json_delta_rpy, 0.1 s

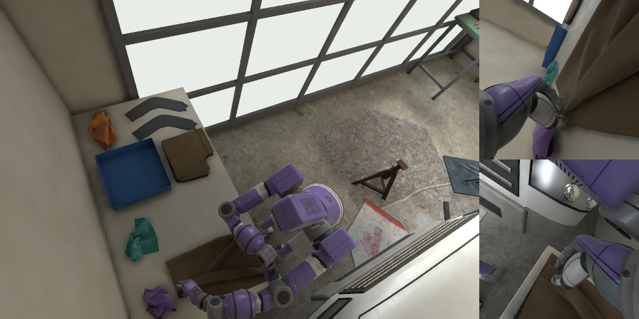R 348 119 31, -10 -17 -98, 7 98 -18, 15, tips 15 32 124, 21 61 125, 4 61 125, -13 61 122. L 752 -30 29, 49 -18 -85, 2 98 -20, 13, tips 15 -32 125, 21 -60 125, 4 -60 125, -12 -61 122. Base. Camera 729 39 1469, -36 -32 -87, -83 54 15

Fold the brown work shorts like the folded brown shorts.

{"right": {"position": {"x": 0.3, "y": 2.1, "z": -0.3}, "rotation": {"roll": 1.3, "pitch": -0.2, "yaw": 0.0}, "grip": 0.21, "thumb": {"thumb_x": 0.1, "thumb_y": -2.7, "thumb_z": -0.2}, "index": {"index_x": -0.5, "index_y": 2.7, "index_z": -0.3}, "middle": {"middle_x": 0.0, "middle_y": 2.5, "middle_z": 0.2}, "ring": {"ring_x": 0.0, "ring_y": 3.0, "ring_z": 0.0}}, "left": {"position": {"x": 0.5, "y": 2.3, "z": -0.3}, "rotation": {"roll": 1.2, "pitch": 0.2, "yaw": 0.1}, "grip": 0.21, "thumb": {"thumb_x": -0.1, "thumb_y": 4.7, "thumb_z": -0.2}, "index": {"index_x": 0.0, "index_y": -3.8, "index_z": -0.1}, "middle": {"middle_x": 0.0, "middle_y": -4.2, "middle_z": -0.2}, "ring": {"ring_x": 0.1, "ring_y": -3.7, "ring_z": 0.0}}}
